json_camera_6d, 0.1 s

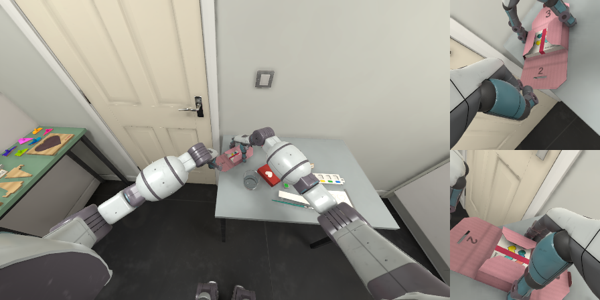R 82 16 942, -11 68 72, -54 -65 53, 111, tips 21 -9 153, 30 122 156, 5 124 155. L -93 97 875, -19 66 73, -31 67 -68, 0, tips 47 -78 128, 30 -53 79, 8 -50 80. Base. Camera 1539, 0 -66 -75
{"right": {"position": [0.082, 0.016, 0.942], "rotation": [-0.833, 0.334, -0.440, -0.542, -0.652, 0.531], "gripper": 0.111, "thumb": [0.021, -0.009, 0.153], "index": [0.030, 0.122, 0.156], "middle": [0.005, 0.124, 0.155]}, "left": {"position": [-0.093, 0.097, 0.875], "rotation": [0.933, 0.352, -0.076, -0.308, 0.667, -0.678], "gripper": 0.000, "thumb": [0.047, -0.078, 0.128], "index": [0.030, -0.053, 0.079], "middle": [0.008, -0.050, 0.080]}, "base": [0.000, 0.000, 0.000]}

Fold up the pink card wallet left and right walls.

{"right": {"position": [0.082, 0.017, 0.942], "rotation": [-0.834, 0.334, -0.439, -0.541, -0.652, 0.531], "gripper": 0.111, "thumb": [0.021, -0.009, 0.154], "index": [0.030, 0.122, 0.156], "middle": [0.005, 0.123, 0.155]}, "left": {"position": [-0.094, 0.108, 0.877], "rotation": [0.942, 0.334, -0.038, -0.266, 0.672, -0.691], "gripper": 0.000, "thumb": [0.046, -0.080, 0.126], "index": [0.030, -0.053, 0.080], "middle": [0.008, -0.050, 0.080]}, "base": [0.000, 0.000, 0.000]}
